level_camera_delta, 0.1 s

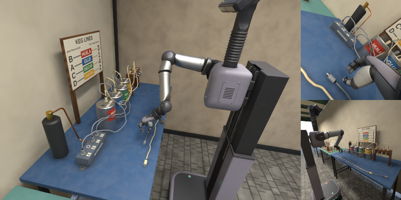R 3 636 769, -5 100 -8, -98 -3 18, 18, tips 12 24 104, 20 55 105, 6 55 105, -8 34 56. Base. Camera 726, 3 48 88, 100 -5 0

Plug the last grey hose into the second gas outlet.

R501517500500500500499t500500500i500500500m500499499r500500500 B500500500
